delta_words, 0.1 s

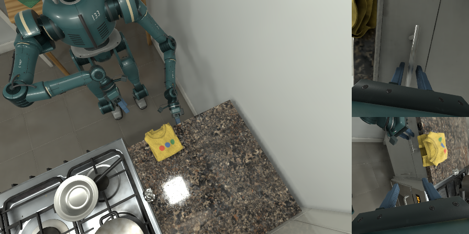R -233 910 387, 44 80 -42, 35 -58 -73, 60. L 41 1088 329, 25 31 -92, -8 95 29, 30. Base. Camera 1124, 2 94 35, 100 -2 0

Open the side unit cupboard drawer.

R right 0 L away 1 tipaway 0 close 7 B500500500
